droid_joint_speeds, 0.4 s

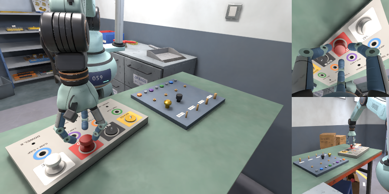R joints 22 48 72 3 53 120, 559 -239 84, 1 -1 -100, -81 -59 0, 46, tips 0 -32 146, 28 13 146, -25 18 146. Torso joints 282. Base. Camera 922 -316 383, -70 53 -47, 59 81 4

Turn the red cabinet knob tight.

[0.15, 0.17, -0.52, 0.00, 0.36, -0.89, 0.67, 0.000, 0.000, 0.000, -0.003, 0.002, 0.000, 0.000, -0.003, 0.003, 0.000, 0.000, 0.000, 0.000]
